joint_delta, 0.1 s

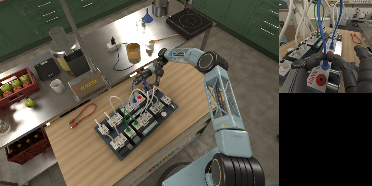R joints 35 83 40 57 13 99 -41, 747 -27 108, -47 84 -27, 87 49 0, 3, tips 0 -15 175, 30 95 176, 0 11 177, -30 95 176. Torso joints 617. Base. Camera 121 306 1087, 51 -22 -83, -48 -87 -7

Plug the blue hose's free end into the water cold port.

R492510497480502511509497t500531482i500500500m500454469r500500500
